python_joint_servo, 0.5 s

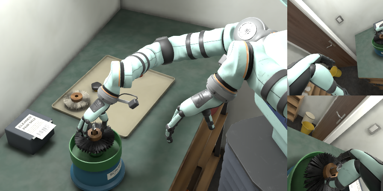R joints 53 46 -35 99 73 -94 63, 564 -186 179, 1 -1 -100, 98 21 1, 36, tips 13 16 104, 17 65 105, 3 65 105. L joints 127 73 -82 119 127 -101 106, 407 136 445, 0 0 -100, -100 0 0, 81, tips 13 10 103, 18 -89 104, 3 -90 105. Torso joints 312. Base. Camera 721 784 1147, -23 -73 -64, -95 30 0
right.servo_j([0.917, 0.807, -0.614, 1.735, 1.281, -1.641, 1.106])
right.gripper.move(0.036)
right.move_thumb(0.013, 0.016, 0.104)
right.move_index(0.017, 0.065, 0.105)
right.move_middle(0.003, 0.065, 0.105)
left.servo_j([2.223, 1.267, -1.428, 2.084, 2.212, -1.754, 1.853])
left.gripper.move(0.081)
left.move_thumb(0.013, 0.010, 0.103)
left.move_index(0.018, -0.089, 0.104)
left.move_middle(0.003, -0.090, 0.105)
torso.move(0.312)
base.move(0.000, 0.000, 0.000)

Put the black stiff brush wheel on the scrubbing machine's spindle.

right.servo_j([0.863, 0.786, -0.631, 1.717, 1.202, -1.568, 1.070])
right.gripper.move(0.022)
right.move_thumb(0.014, 0.041, 0.097)
right.move_index(0.017, 0.048, 0.102)
right.move_middle(0.003, 0.057, 0.103)
